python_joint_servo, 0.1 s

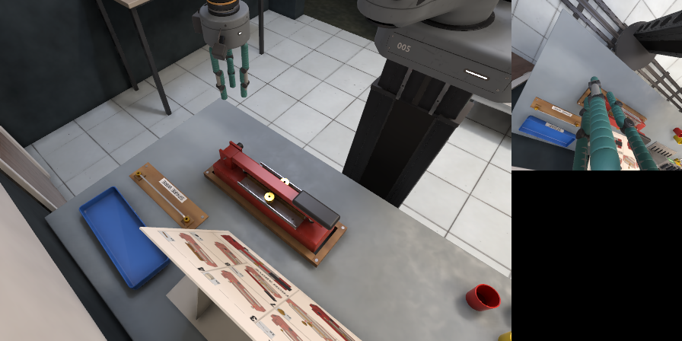R joints 21 47 39 125 -6 19 28, 320 -339 182, -1 0 -100, -99 17 1, 42. Torso joints 891. Base. Camera 724 129 665, -42 -42 -80, -68 74 -3
arm.servo_j([0.372, 0.813, 0.673, 2.184, -0.100, 0.335, 0.490])
arm.gripper.move(0.042)
torso.move(0.891)
base.move(0.000, 0.000, 0.000)

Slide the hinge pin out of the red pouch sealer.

arm.servo_j([0.188, 0.899, 0.727, 2.215, -0.066, 0.239, 0.985])
arm.gripper.move(0.031)
